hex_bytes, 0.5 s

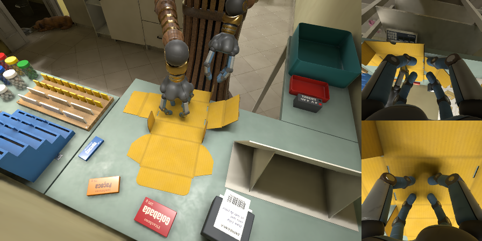R -11 642 518, 0 100 0, 53 0 -85, 51, tips 0 -35 179, 34 -1 179, 0 35 179, -36 0 179. L 158 562 638, -21 86 -47, 80 42 43, 41, tips 0 31 179, 30 0 179, 0 -30 179, -30 0 179. Base. Camera 1463, 1 82 58, 100 -1 0

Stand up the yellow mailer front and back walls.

800800800800800800BDB80080080080C80480B80E7FD80B8008008007E481F8A0800800800D528007BE7FF7B98007F98008477F98478007F9800800800
